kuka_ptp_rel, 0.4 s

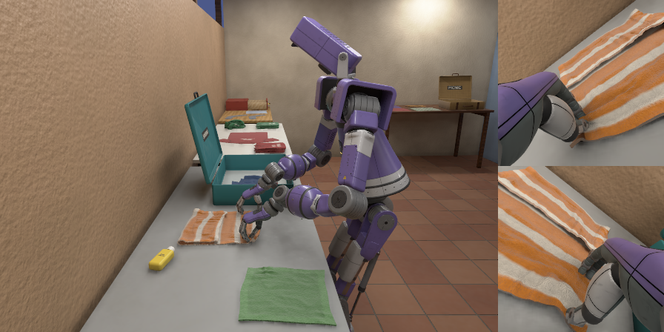R joints 19 27 -39 103 -5 -60 48, 417 -124 18, 5 1 -100, 100 0 5, 57, tips 14 11 124, 21 82 125, 4 83 125, -13 81 122. L joints 25 33 -55 103 -16 -59 68, 413 107 16, 17 0 -98, -98 1 -17, 0, tips 16 -45 122, 17 -59 125, 4 -56 124, -13 -52 121. Torso joints 507. Base. Camera 378 1394 683, 2 -96 -28, -100 -2 -2

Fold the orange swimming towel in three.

R: PTP_REL {A1 -0.76, A2 -0.01, A3 0.16, A4 0.09, A5 -1.83, A6 1.45, A7 0.79}
R: GRIP(0.5)
R: SET_thumb({thumb_x 2.5, thumb_y 29.6, thumb_z -8.6})
R: SET_index({index_x -0.3, index_y -20.4, index_z -3.1})
R: SET_middle({middle_x 0.0, middle_y -15.3, middle_z -2.0})
R: SET_ring({ring_x 0.0, ring_y -7.9, ring_z 0.0})
L: PTP_REL {A1 -0.08, A2 0.04, A3 0.00, A4 0.09, A5 -0.08, A6 -0.02, A7 0.04}
